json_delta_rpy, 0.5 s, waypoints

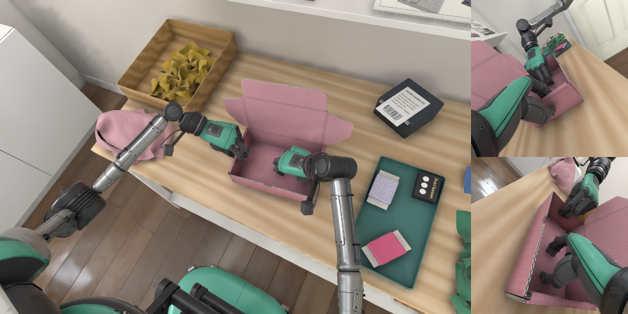R 557 -79 18, 15 2 -99, 6 100 2, 43, tips 13 18 124, 23 77 125, 6 76 125, -10 41 64, -21 40 58. L 537 83 50, 5 -30 -95, -11 95 -30, 5, tips 15 -39 123, 23 -59 124, 6 -59 124, -10 -42 58, -22 -41 53. Base. Camera 273 -211 776, 32 36 -88, 46 -87 -19

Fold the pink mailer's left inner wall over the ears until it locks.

{"right": {"position": {"x": -1.1, "y": -2.6, "z": -15.2}, "rotation": {"roll": 0.0, "pitch": 0.6, "yaw": 0.2}, "thumb": {"thumb_x": 1.7, "thumb_y": 0.6, "thumb_z": 0.4}, "index": {"index_x": 0.7, "index_y": -1.5, "index_z": 0.2}, "middle": {"middle_x": 0.0, "middle_y": 0.1, "middle_z": 0.0}, "little": {"little_x": -0.1, "little_y": 0.1, "little_z": -0.3}}, "left": {"position": {"x": 1.4, "y": -0.6, "z": -1.2}, "rotation": {"roll": -0.1, "pitch": 0.1, "yaw": 0.0}, "grip": 0.00, "thumb": {"thumb_x": 5.1, "thumb_y": -30.8, "thumb_z": -16.3}, "index": {"index_x": -2.1, "index_y": 14.4, "index_z": -6.0}, "middle": {"middle_x": -1.8, "middle_y": 16.2, "middle_z": -8.4}, "ring": {"ring_x": -0.4, "ring_y": -0.9, "ring_z": -1.5}, "little": {"little_x": 0.0, "little_y": -1.0, "little_z": -0.9}}}
